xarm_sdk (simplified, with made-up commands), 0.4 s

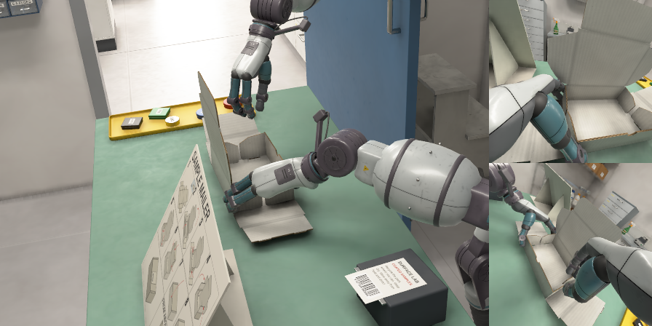R 587 -322 1002, 4 4 -100, 86 51 5, 23, tips 21 37 153, 30 80 155, 6 80 155. L 651 -111 895, -1 -66 -75, -100 2 0, 119, tips 21 16 148, 29 -143 145, 6 -135 149. Base. Camera 1037 1036 1675, -25 -83 -50, -94 34 -9
right.set_servo_cartesian([587.3, -321.9, 1001.6, 177.0, -0.7, 120.5])
right.set_gripper_position(163)
right.move_thumb(21.5, 37.1, 152.7)
right.move_index(30.1, 80.3, 154.7)
right.move_middle(5.7, 80.5, 154.6)
left.set_servo_cartesian([650.9, -111.2, 895.3, 179.7, -41.4, -90.7])
left.set_gripper_position(850)
left.move_thumb(21.2, 16.4, 148.4)
left.move_index(29.3, -143.3, 145.3)
left.move_middle(5.5, -134.7, 148.9)
base.move(0.0, 0.0, 0.0)

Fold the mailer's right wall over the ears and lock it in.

right.set_servo_cartesian([581.4, -288.9, 983.6, 183.0, -0.9, 104.5])
right.set_gripper_position(178)
right.move_thumb(21.3, 35.5, 153.2)
right.move_index(30.1, 81.0, 154.9)
right.move_middle(5.7, 80.7, 154.8)
left.set_servo_cartesian([651.1, -111.3, 894.7, 180.1, -41.2, -90.9])
left.move_thumb(20.3, 0.7, 151.6)
left.move_index(29.0, -130.5, 150.5)
left.move_middle(5.8, -134.3, 149.3)
base.move(0.0, 0.1, 0.0)
